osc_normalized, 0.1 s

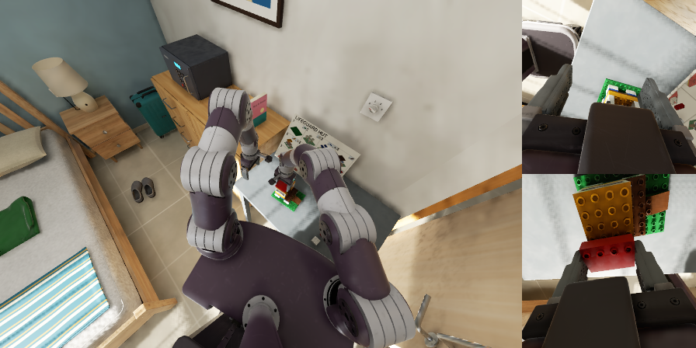R 451 118 129, -1 -1 -100, -22 -97 1, 63. L 422 285 203, 1 0 -100, 100 -9 1, 94. Base. Camera 5 32 936, 48 23 -85, 43 -90 0

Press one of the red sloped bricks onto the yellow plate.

[0.005, -0.008, -0.009, 0.002, -0.005, 0.000, -0.12, 0.000, 0.000, 0.000, 0.000, 0.000, 0.000, -1.00, 0.000, 0.000, 0.000]
